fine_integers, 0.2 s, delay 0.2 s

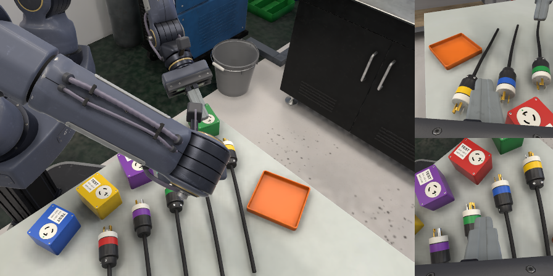R 512 -211 141, -19 52 -83, 96 26 -5, 0. L 514 -32 116, 51 -75 -42, -85 -52 -10, 0. Camera 602 -593 696, -9 64 -76, 99 14 1
51191,-21061,14113,-15994,-20663,-4265,0,51440,-3199,11567,19967,-11985,13477,0

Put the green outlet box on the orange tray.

49703,-22168,10228,-14666,-19706,-5591,4171,49672,1933,9931,18709,-10640,14533,4000
